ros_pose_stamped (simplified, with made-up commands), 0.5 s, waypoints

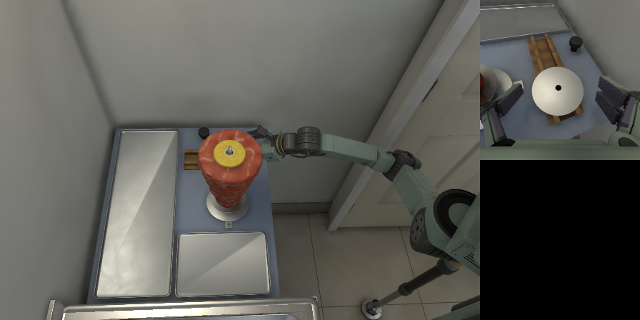R 809 25 64, 72 26 -64, 40 -91 8, 120. Base. Camera 388 591 1089, 33 -43 -84, -75 -66 4
pose: {position: {x: 0.8085, y: 0.0254, z: 0.0637}, orientation: {x: -0.883, y: -0.204, z: -0.420, w: 0.050}}
gripper: {position: 0.1195}
base: {forward: 0.0000, left: 0.0000, turn_left: 0.000}

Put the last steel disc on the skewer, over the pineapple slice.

pose: {position: {x: 0.8294, y: 0.0366, z: 0.0284}, orientation: {x: -0.883, y: -0.205, z: -0.419, w: 0.050}}
base: {forward: -0.0001, left: -0.0001, turn_left: 0.000}
